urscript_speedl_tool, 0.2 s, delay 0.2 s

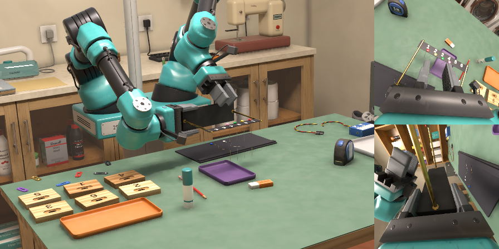R -11 471 1719, 85 1 53, -1 100 0, 60. L 91 413 1704, 50 67 -56, -64 -15 -75, 30. Camera 1401, -1 27 96, 100 5 0

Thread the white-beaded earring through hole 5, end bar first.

speedl(in_tool([0.000, 0.000, 0.000, 0.00, 0.00, 0.00]), a=5) # right
rq_move(120) # right
speedl(in_tool([-0.064, -0.176, -0.124, -0.01, -0.01, 0.20]), a=5) # left
rq_move(175) # left
